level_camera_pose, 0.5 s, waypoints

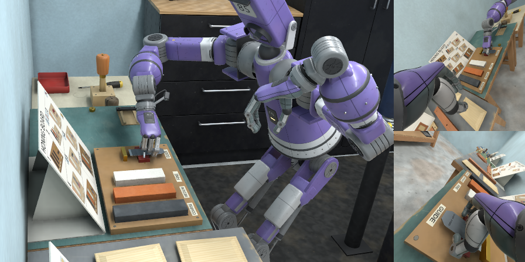R -80 804 1396, -6 100 -1, 33 1 -95, 29, tips 17 16 107, 16 78 107, 6 43 73, -10 40 65. L 211 494 1024, 0 100 0, 95 0 -30, 30, tips 15 -24 124, 21 -69 126, 4 -69 125, -12 -70 122. Base. Camera 834, 4 45 89, 100 -9 0
R480701599494600499533501405029t500500500i500500500m500500500r500500500 L553623506500600500595500470030t500500500i500500500m500500500r500500500 B500500500

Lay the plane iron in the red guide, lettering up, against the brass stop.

R495702600500600500529500404030m500500501r500500501
